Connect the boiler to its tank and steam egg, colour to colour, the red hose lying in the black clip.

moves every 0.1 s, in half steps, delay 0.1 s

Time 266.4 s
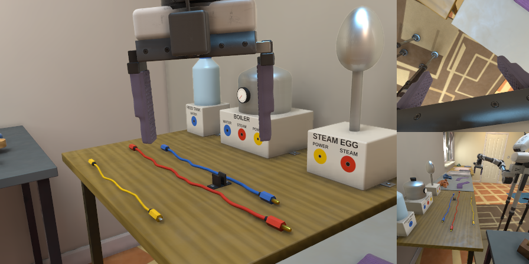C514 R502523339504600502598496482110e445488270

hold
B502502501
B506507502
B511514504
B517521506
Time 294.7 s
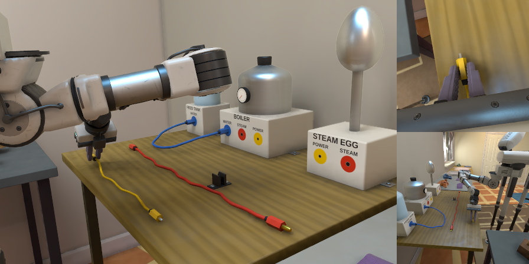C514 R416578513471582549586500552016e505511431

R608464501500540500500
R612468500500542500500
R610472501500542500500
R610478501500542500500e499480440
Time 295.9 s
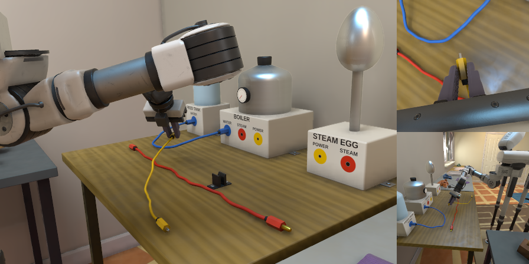C514 R481565512517582554595500469016e506503398

R605506495500538500500
R596508496499536498500
R590510495499536498500
R590512495499536498500
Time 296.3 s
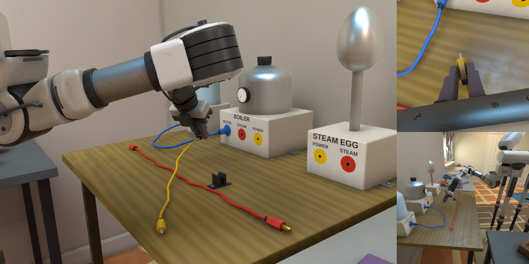C514 R503566512531582547583500445016e506503397

R590514495500534500500
R588514496500534500500
R587516494500534500500
R583516494499532498500
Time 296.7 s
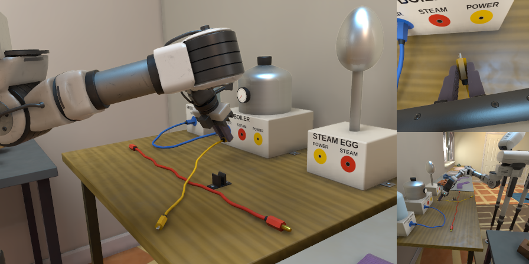C514 R521569511542583538567500426016e507506399

R554510496500520500500
R520502498500508500500
R502498499
hold
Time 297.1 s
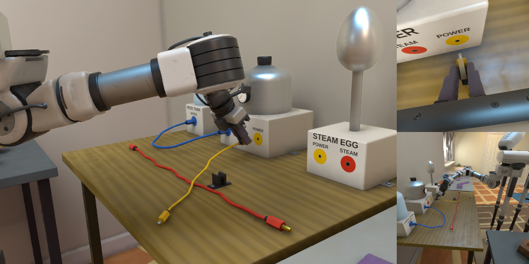C514 R533571510547583531555500416016e508508402

hold
hold
R511500507e499494510
R523502514500502500500
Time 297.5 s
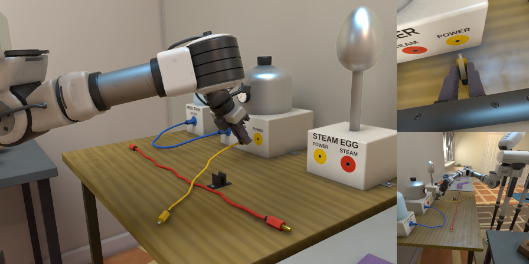C514 R533571510547583531555500417016e507508402

R524502516
R517500513
R515498510
R516500511
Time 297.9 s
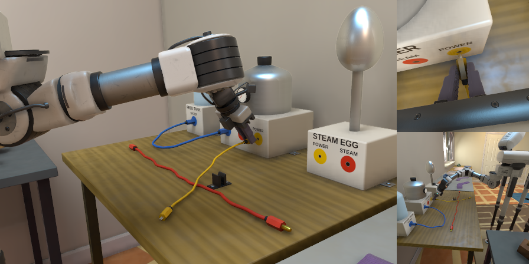C514 R537571513547583531554500416016e508508405

R523500514
R525500515
R519500512
hold
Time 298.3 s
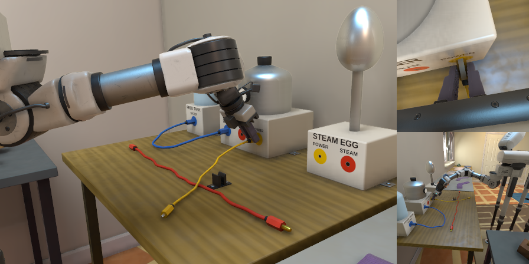C514 R540571515546584530554500416016e508508408

hold
hold
R507500503
R499500498
R496500498
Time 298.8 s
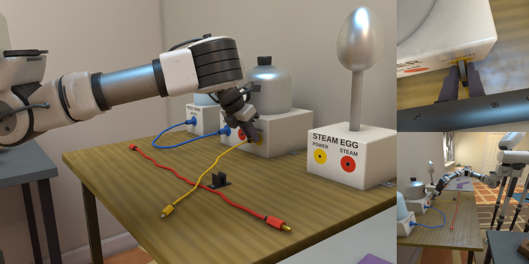C514 R540571515546584530554500416016e508509408

hold
hold
R497498499498500501515
hold
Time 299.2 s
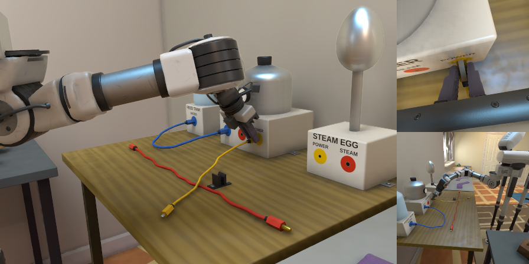C514 R540571515547582531554500416016e508509407

hold
hold
R499500498
hold
